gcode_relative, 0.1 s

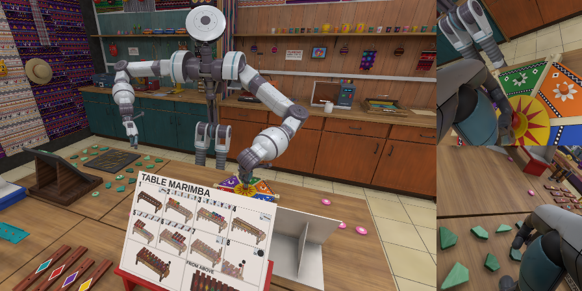R 421 -350 916, 1 0 -100, 74 67 0, 31, tips 24 22 136, 24 94 137, 9 54 93. L 484 406 847, 0 1 -100, 89 46 0, 0, tips 22 -50 131, 28 -64 133, 9 -56 79. Base. Camera 1439 609 1536, -85 -32 -43, -35 94 1

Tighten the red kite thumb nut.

T1 G91 G1 X0.0 Y0.0 Z0.0 A0.0 B0.0 C0.0 S31.3
T2 M100 (thumb) -0.5 1.1 0.4
